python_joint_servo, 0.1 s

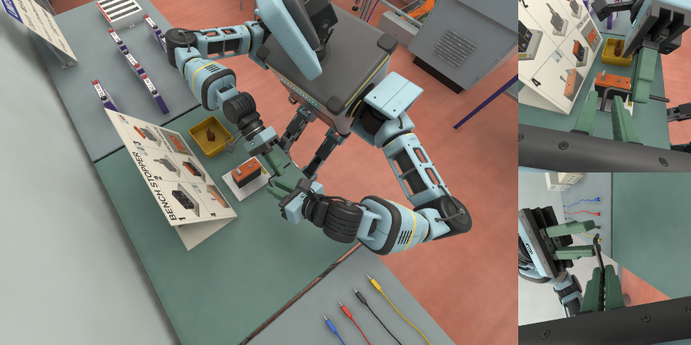R joints 136 17 -90 108 -88 28 93, 436 167 189, 9 88 -47, 15 -48 -87, 4. L joints 115 66 -63 109 -46 64 -56, 482 194 197, 8 -86 -50, -98 1 -17, 20. Torso joints 346. Base. Camera 671 345 810, -28 -31 -91, -73 68 -1
right.servo_j([2.378, 0.305, -1.577, 1.886, -1.530, 0.492, 1.618])
right.gripper.move(0.004)
left.servo_j([1.999, 1.159, -1.106, 1.901, -0.800, 1.122, -0.969])
left.gripper.move(0.020)
torso.move(0.346)
base.move(0.000, 0.000, 0.000)

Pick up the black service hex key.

right.gripper.move(0.000)
left.servo_j([2.002, 1.177, -1.091, 1.886, -0.781, 1.153, -0.983])
